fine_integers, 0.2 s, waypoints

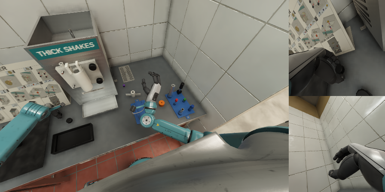R 510 -180 935, 100 0 0, 0 -77 64, 35, tips 15 22 125, 24 72 126, 7 72 125. L 586 374 740, 0 0 -100, -87 -50 0, 37, tips 15 -22 124, 24 -74 125, 6 -73 125. Base. Camera 139 -25 1344, 53 -20 -82, -35 -94 0
51002,-17999,93455,18180,6616,18159,3533,1473,2153,12460,2412,7188,12555,665,7185,12508,58551,37380,73970,27136,-15765,-14,3671,1521,-2177,12394,2379,-7367,12507,617,-7329,12471,0,0,0

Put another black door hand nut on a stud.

51001,-17995,93456,18178,6616,18161,3525,1450,2154,12463,2414,7179,12557,656,7218,12514,58585,37474,73920,27150,-15767,-1,4103,1474,-1989,12406,2379,-7365,12540,619,-7384,12484,0,22,0
